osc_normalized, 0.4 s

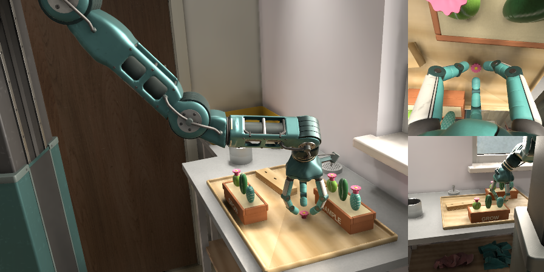R 558 89 40, 0 0 -100, -15 -99 0, 33, tips 0 -24 153, 21 12 153, -22 12 153. Base. Camera 374 -842 595, -6 94 -34, 100 3 -9

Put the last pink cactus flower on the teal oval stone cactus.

[0.000, 0.001, -0.065, 0.000, 0.000, 0.000, 0.55, 0.000, 0.000, 0.000, 0.000, 0.000, 0.000, 0.000, 0.000, 0.000, 0.000, 0.000, 0.000]
